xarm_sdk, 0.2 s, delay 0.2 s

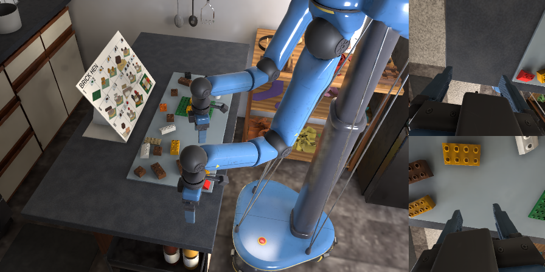R 426 128 978, 0 -1 -100, 38 -92 1, 62. L 380 469 998, 0 0 -100, 0 -100 0, 94. Base. Camera 251 1058 1910, 12 -70 -71, -98 -19 2
right.set_servo_cartesian([425.8, 127.7, 978.3, 179.6, 0.0, 22.6])
right.set_gripper_position(565)
left.set_servo_cartesian([379.6, 469.4, 998.3, -180.0, -0.1, 0.0])
left.set_gripper_position(850)
base.move(0.0, 0.0, 0.0)

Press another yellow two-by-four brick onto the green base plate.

right.set_servo_cartesian([403.1, 217.4, 977.5, 180.0, 0.0, 31.1])
left.set_servo_cartesian([379.6, 469.4, 998.2, -180.0, -0.1, 0.0])
base.move(-0.1, 0.0, 0.0)
